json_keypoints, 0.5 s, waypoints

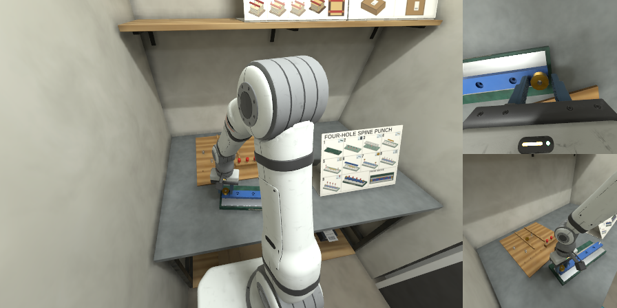R 440 86 81, 0 0 -100, 26 96 0, 41. Base. Camera 6 136 692, 73 -13 -67, -17 -98 0
{"arm": {"points": [439.7, 85.8, 201.2, 431.9, 56.0, 81.2, 448.0, 115.1, 81.1]}, "base": [0.0, 0.0, 0.000]}

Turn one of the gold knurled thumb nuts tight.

{"arm": {"points": [439.6, 85.3, 201.2, 463.2, 65.7, 81.2, 416.7, 105.4, 81.2]}, "base": [-1.1, 0.0, 0.000]}
